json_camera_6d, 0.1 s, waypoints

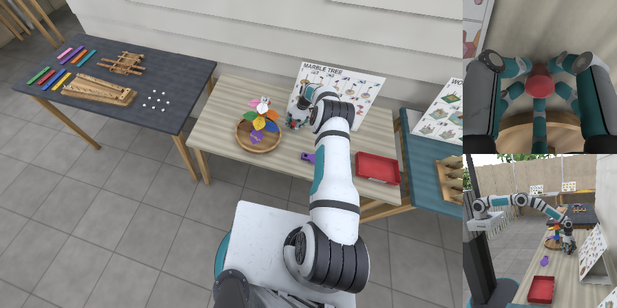R 365 -175 1119, 0 48 88, -68 65 -35, 43, tips 0 -30 146, 28 -9 146, 16 24 147, -18 24 147, -28 -9 147. Camera 1649, 0 -48 -88
{"arm": {"position": [0.365, -0.175, 1.119], "rotation": [0.734, 0.595, -0.328, -0.679, 0.645, -0.350], "gripper": 0.043, "thumb": [0.000, -0.030, 0.146], "index": [0.028, -0.009, 0.146], "middle": [0.016, 0.024, 0.147], "ring": [-0.018, 0.024, 0.147], "little": [-0.028, -0.009, 0.147]}}

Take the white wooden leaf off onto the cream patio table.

{"arm": {"position": [0.365, -0.183, 1.105], "rotation": [0.734, 0.595, -0.328, -0.679, 0.645, -0.350], "gripper": 0.044, "thumb": [0.000, -0.030, 0.146], "index": [0.029, -0.009, 0.146], "middle": [0.018, 0.025, 0.147], "ring": [-0.018, 0.024, 0.147], "little": [-0.029, -0.009, 0.147]}}
